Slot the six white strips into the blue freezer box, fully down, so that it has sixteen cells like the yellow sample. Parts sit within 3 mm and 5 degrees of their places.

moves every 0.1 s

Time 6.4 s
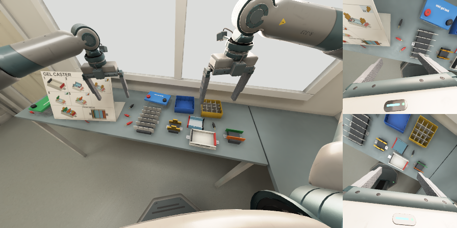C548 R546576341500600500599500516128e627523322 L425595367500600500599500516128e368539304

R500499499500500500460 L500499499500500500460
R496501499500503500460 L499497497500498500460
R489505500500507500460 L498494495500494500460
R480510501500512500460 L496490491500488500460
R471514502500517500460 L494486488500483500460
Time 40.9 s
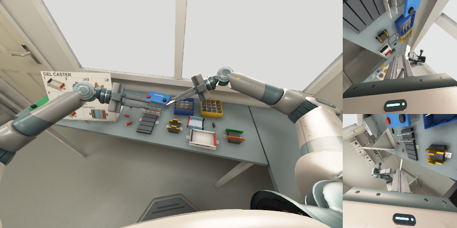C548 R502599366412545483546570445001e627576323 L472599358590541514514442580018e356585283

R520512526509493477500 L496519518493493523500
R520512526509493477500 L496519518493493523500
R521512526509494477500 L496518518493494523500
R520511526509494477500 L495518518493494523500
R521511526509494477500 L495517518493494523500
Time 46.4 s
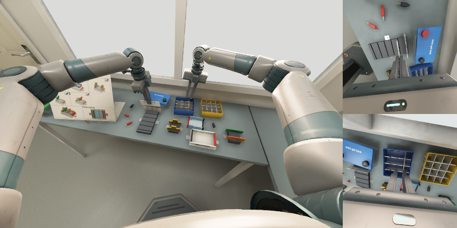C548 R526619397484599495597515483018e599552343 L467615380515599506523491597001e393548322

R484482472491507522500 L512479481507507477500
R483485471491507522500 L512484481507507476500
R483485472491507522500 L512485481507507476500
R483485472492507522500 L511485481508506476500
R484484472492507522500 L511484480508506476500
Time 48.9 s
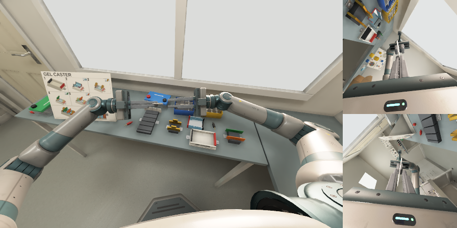C548 R494591352400500494504571430018e633594308 L483588348600500507495429570001e366608278

hold
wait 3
R490499498500499500500
R481499497
R474500497
R474500497
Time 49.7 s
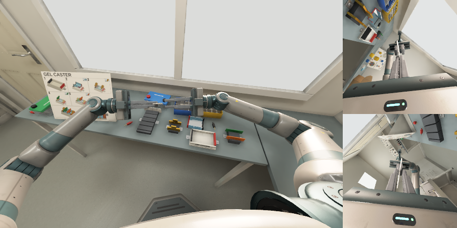C548 R490591351400500493505571430018e629595311 L483588348600500507495429570001e365608278

R482499498
hold
R497499499
hold
hold
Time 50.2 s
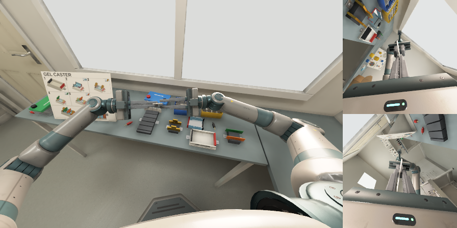C548 R485591351400500493505571430018e627596314 L483588348600500506495429570001e365608278

R500499499500500500482
hold
hold
hold
L500499499500500500517
hold
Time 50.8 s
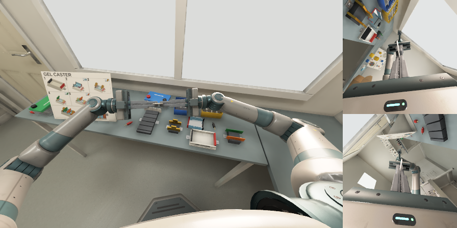C548 R485591351400500493505571430001e627596314 L483588348600500507495429570003e366608278

hold
hold
R505500500500500499500 L494499498
R515501502501499497500 L483499498
R523503508502498493500 L474502501499499503500
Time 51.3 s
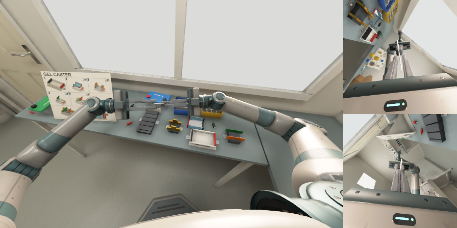C548 R488591352400502493506571430001e628595313 L480588348600500507496429570018e365607277

R524507514505496488500 L469507507497498509500
R521510520507494483500e504462517 L474512514495496515500
R518512524508494479500 L482517519494495519500
R516512526508494478500 L491519522493494521500
R515513526508494477500 L496519523493494522500
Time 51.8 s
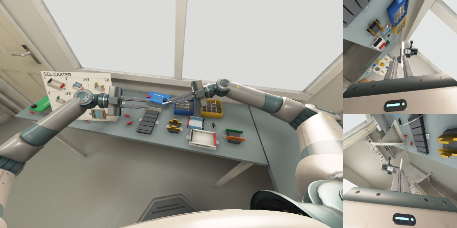C548 R496596360405527486529573438001e630581319 L473594355597522511506435576018e358596278

R515513525508493477500 L498519523493494523500
R515512525508493477500 L498519523493494523500
R515512526509493477500 L498519523493494523500e506459531
R515512526509493477500 L497519523493493523500
R516512527509494477500 L497519523493493523500
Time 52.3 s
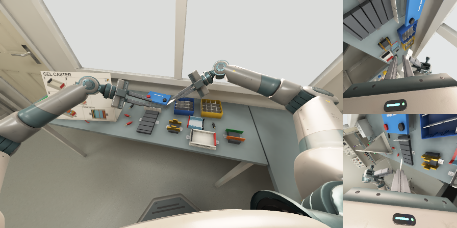C548 R502601371419557482557566451001e623568328 L472602364584552515518447583018e359580290

R517511527509494477500 L496519522493493523500
R517511527509494477500 L496518522493493523500
R517511526508493477500 L496517522493494523500
R517510527508493477500 L496517522493494524500
R517510527509493477500e467472521 L496517522493494524500
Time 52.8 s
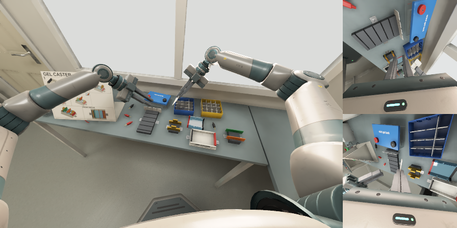C548 R508606382443580484580549465001e613558336 L470610374562578514525464590018e367568303

R517510527509493477500 L495517521493493523500
R518509527509493477500 L495516521493493523500
R518508528509494477500 L494515521493493523500
R518508528509494477500 L495515521493494523500
R518509528509493478500 L495515520493494523500e551478531
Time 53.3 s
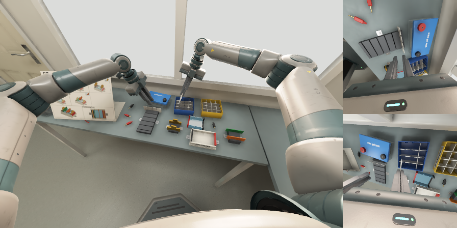C548 R516610394472596490594525478001e600548343 L468617383533594509526482595018e383557316

R518511528509493478500 L495515520493494523500e554480529
R517519527508494479500 L494517519494494523500
R515530523508495481500 L495521519494494522500
R511536517506496486500 L495524515495495518500
R506535509 L497525510497497512500
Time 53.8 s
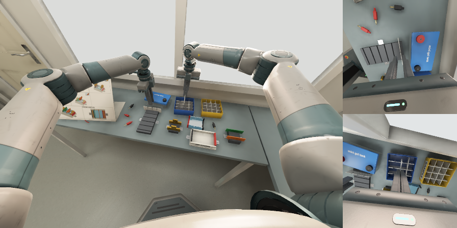C548 R522621404498600499599502487001e587546347 L466626390504600501521499598018e404552326

R503526504502499496500 L498521504499498507500
R500514500
L499505499
R499501498
hold
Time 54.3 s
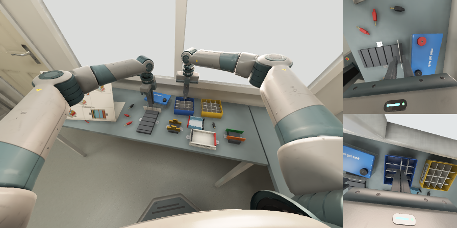C548 R522626404500600500599500487001e586549348 L466630391500600500520500598018e409554328

hold
R499507498 L500506500
R499514498500499500500 L500513500
R500521498 L500520500
R500523499 L500522500
R500524499 L500521499
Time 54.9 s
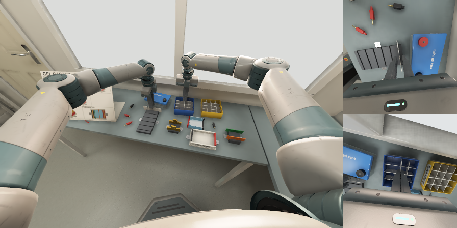C548 R522632404500600500599500488001e585552348 L466636392500600500520500598018e410558328

R500523498 L500517498
R499522499 L499511499
R500520499 L499505499e504502501
R500514499
hold
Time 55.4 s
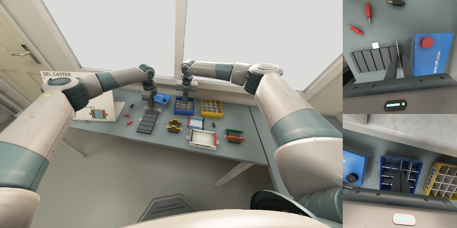C548 R522641404500600500599500488001e584557348 L466641392500600500520500598018e410560328

hold
hold
hold
R499502498500500500517 L500499499500500500482
hold
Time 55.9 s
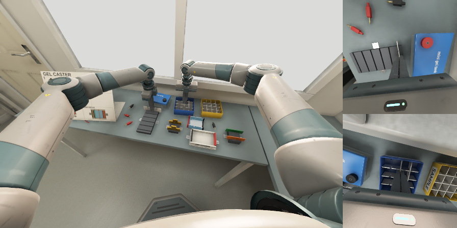C548 R522641404500600500599500488015e584557348 L466641392500600500520500598001e410560328

hold
R500499499
R500492499 L500492499
R500482499 L500481499
R499467498 L500464499500500499500
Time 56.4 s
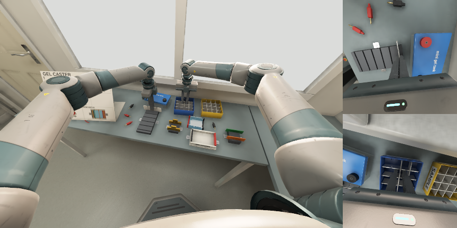C548 R522639404500600500599500488018e585557348 L466638391500600500520500598001e410559328

R499452497500501502500 L500448498
R497445491498502506500 L502440494502501495500e485472497
R494448483496504512500 L505440488504503489500
R490459476494505517500 L507451482506505483500
R488471473492506520500 L509464479507506479500
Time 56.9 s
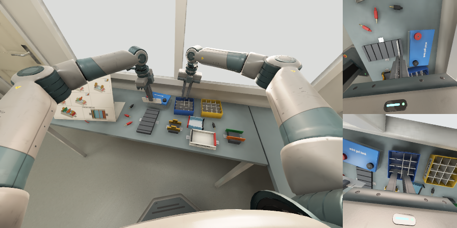C548 R520620399486599496598513484018e592549346 L468616388513599505523492597001e401549325

R487479471491506521500e532507488 L510476477507506477500
R487483471491507522500e531512488 L511483477507506476500e453519476
R487485471491507522500 L511485476507507476500e455523474
R487485471492507522500 L511485476507507476500e458525473
R488484471492507522500 L511485475507507476500
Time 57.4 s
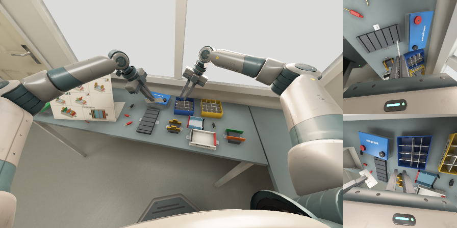C548 R515614388457589487588538472018e606553340 L472609379544589512526474593001e381556315

R488484471492507522500 L510484476507506476500
R488483472491507522500 L510483476508506476500
R488483472491507522500 L510483476508506476500
R489483472491506522500 L510483475508507476500
R490483472492506522500 L509483475507507476500
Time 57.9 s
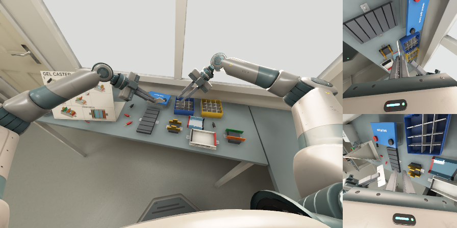C548 R510607377431570483570558458018e619562332 L477603370572568516523456587001e368568303

R490483473492507522500 L509483475507507476500
R490482473492507523500 L508482474508507476500
R490482473492507523500e522523476 L508482474508506475500
R490482473492507522500 L507482474508506475500
R491481474492507522500 L508482474508507476500
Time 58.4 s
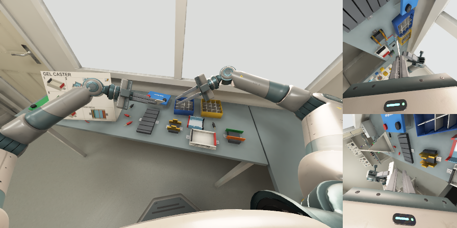C548 R506601366411544485545571445018e630571322 L480596360591538514513440579001e361584291

R491482474491506522500 L507482475508507476500
R492481474491506522500 L507481475507507476500
R492482474492506522500 L506482475507506477500
R489482475492507522500 L505484477506505480500
R483482475492507521500 L503487481505504484500
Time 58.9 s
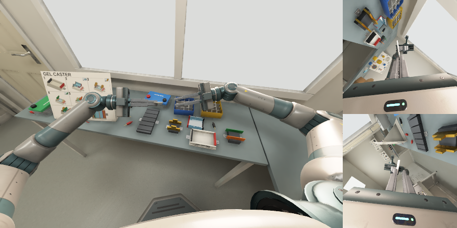C548 R502593356401514490517573434018e636582312 L483589350599508508499431572001e364602281

R479485479494505517500 L502491487504503489500e510522491
R476490486496503512500 Le506512496
R479494492 L500498497501501497500
R486497496499501503500
hold
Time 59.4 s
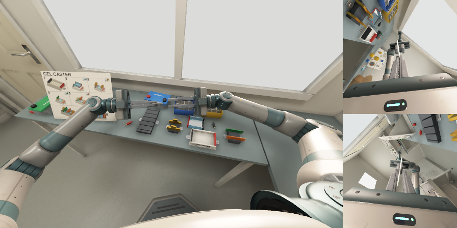C548 R495590352400500494505571430018e633592309 L483588348600500506496429570001e366608278

hold
hold
hold
R490500498
R480500498
R474500497
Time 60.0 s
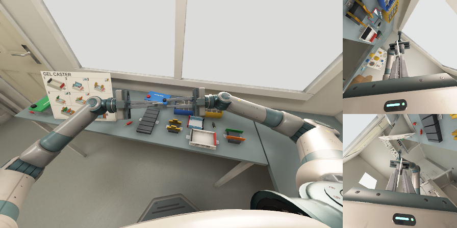C548 R492590352400500494504571429018e631592311 L483588348600500506496429570001e366608278

R474500497
R482499498
R490499498
hold
hold
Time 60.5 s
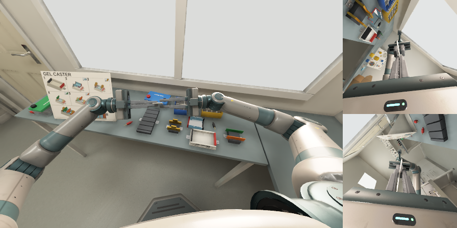C548 R485591351400500494504571430018e627594315 L483588348600500506496429570001e366608278

hold
R500499499500499500482
hold
hold
R500499499500500500500
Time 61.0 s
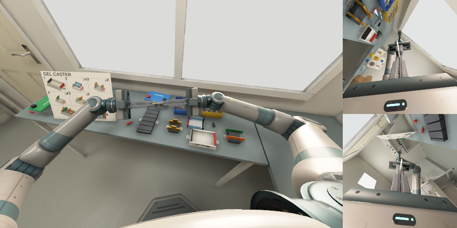C548 R485591351400500493505571429001e627593315 L483588348600500507496429570001e366608278

L500499499500500500517
hold
hold
hold
R502499499 L499499498
R510500501501500498500e506492498 L492499498
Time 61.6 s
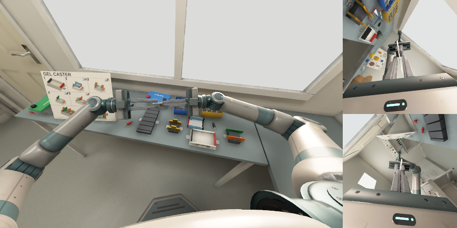C548 R485591351400500493505571429001e627593315 L483588348600500507496429571018e366608278

R519502505502499496500e511485497 L482499498
R522505511504497490500 L469499497
R520508517506495485500 L460499497
R516511522507494481500 L456499496
R513512525508493478500 L456499496500501500540
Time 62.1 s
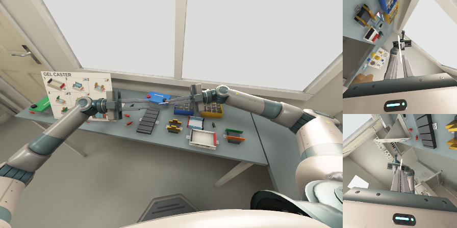C548 R492594356402514489518573434001e630583317 L471588348600500507495429571018e361607272

R511513526508493477500 L464499497500501500540
R511513526508493477500 L473499497500500500534
R511513526508494477500 L484499498
R511512527509494477500
R511512527509493477500
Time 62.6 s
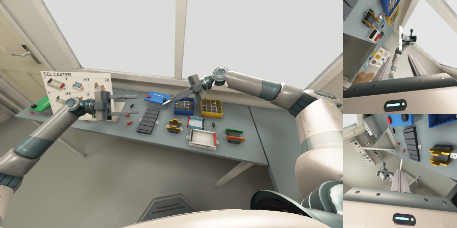C548 R497599367412545484546570445001e624569327 L461588347600500507496429571058e357605267

R512512527509493477500
R512512527508493477500e472467524
R512511527509494477500
R513511527509494477500
R513510527509493477500
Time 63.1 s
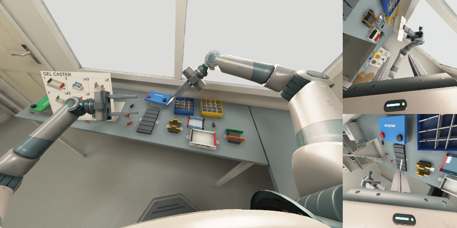C548 R501604378433572483571557459001e614556336 L461588347600500507496429571060e357605267

R513510528508493477500
R514510528508493477500
R514509528509493477500
R514509528509493478500
R514508528509494478500
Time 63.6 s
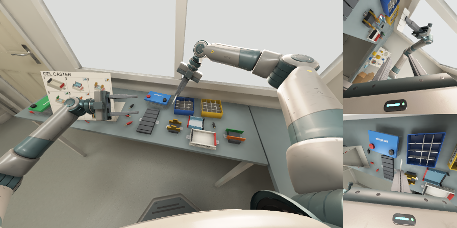C548 R507609390460591487589536473001e599546344 L461588347600500507496429571060e358605267

R514509528509494477500
R514510529509493477500
R514513528509493478500
R513524526508494480500
R511534521507495483500
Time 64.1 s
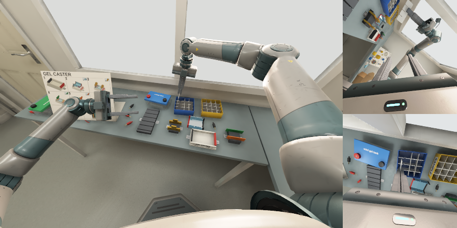C548 R512614402490599496598509485001e583541348 L461588347600500507495429571060e358605267

R508537513
R505532506e486513504
R503521502
hold
hold
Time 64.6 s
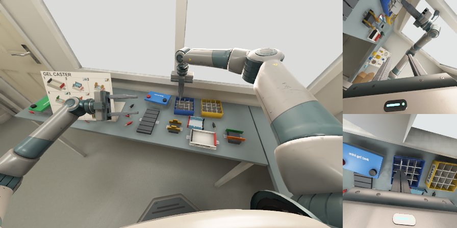C548 R514626406500600500599500488001e578545350 L461588347600500507495429571060e358605267

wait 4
L502498499
hold
L502499499
hold
hold
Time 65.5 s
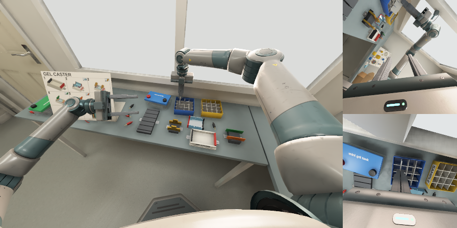C548 R514626406500600500599500488001e578545350 L461588347600500507496429571060e358605267

R501507498500500499500
R502514497
R502521497
R501523498 L501499499
R501524499
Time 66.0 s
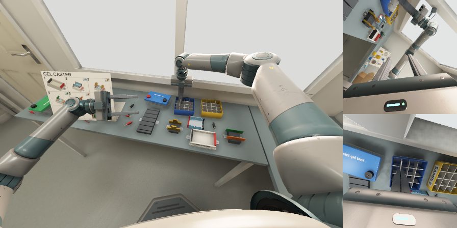C548 R514633405500600500599499488001e577548350 L461588347600500507495429571060e358605267

R501523499
R501523499
R501520499
R501514499
hold
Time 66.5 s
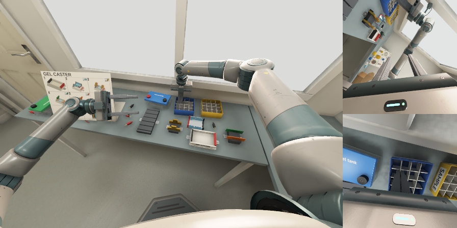C548 R514641405500600500599499488001e577553350 L461588347600500507495429571060e358605267

R501502499501499500500
hold
hold
hold
R501501499501500500517
hold
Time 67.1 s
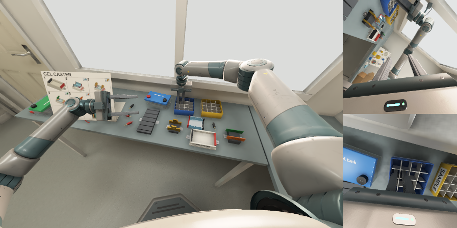C548 R514642405500600500599500488018e577554350 L461588347600500507495429571060e358605267

hold
hold
R501493499500500500500
R501486500
R501473500
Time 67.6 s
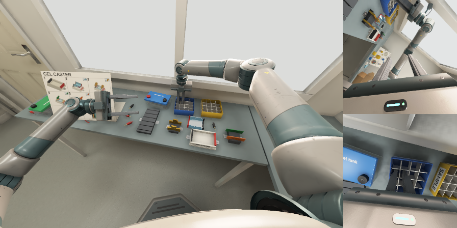C548 R514640405500600500599500488018e577553350 L461588347600500507495429571060e358605267

R500461499
R500451498
R500445498
R501444498
R501446499
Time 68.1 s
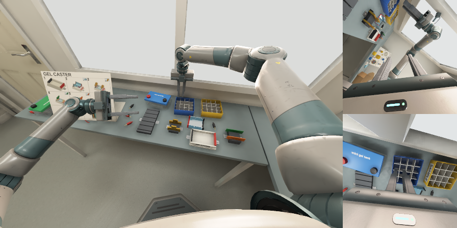C548 R514622405500600500599500488018e579543350 L461588347600500507495429571060e358605267

R501454499500500500540e497475498
R501464499500500500540
R501476499500500500528
hold
hold
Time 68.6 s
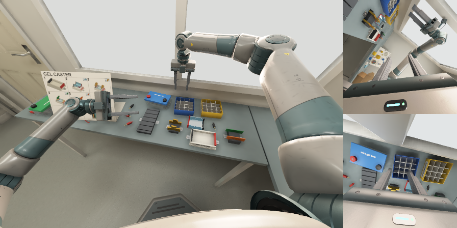C548 R514608405500600500599500488060e579535349 L461588347600500507495429571060e358605267

R501498499
hold
hold
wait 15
R502499499
hold
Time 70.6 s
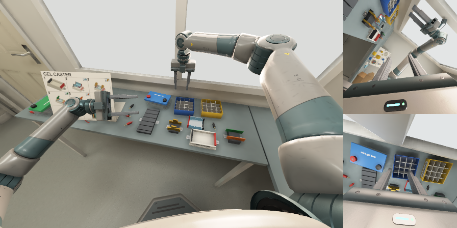C548 R514608405500600500599500488060e579535349 L461588347600500507495429571060e358605267

done
